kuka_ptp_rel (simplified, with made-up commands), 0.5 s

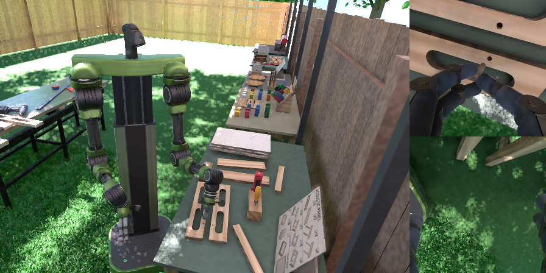R joints -15 -6 106 21 -115 33, 424 -93 805, 33 9 -94, 92 -27 29, 126, tips 0 -75 146, 12 74 147, -12 74 147. L joints 16 2 107 20 -89 154, 462 288 860, -26 -7 -96, 93 -30 -23, 0, tips 0 7 144, 12 -9 147, -12 -2 144. Torso joints 648. Base. Camera 1468 -78 1867, -84 29 -46, 30 95 6

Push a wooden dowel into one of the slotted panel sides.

R: PTP_REL {A1 0.03, A2 0.03, A3 -0.06, A4 0.00, A5 0.00, A6 -0.03}
L: PTP_REL {A1 -0.21, A2 -0.11, A3 -0.85, A4 0.07, A5 0.91, A6 -0.63}
L: SET_thumb({thumb_x 0.0, thumb_y 1.0, thumb_z 0.9})
L: SET_index({index_x 0.0, index_y 0.9, index_z -0.8})
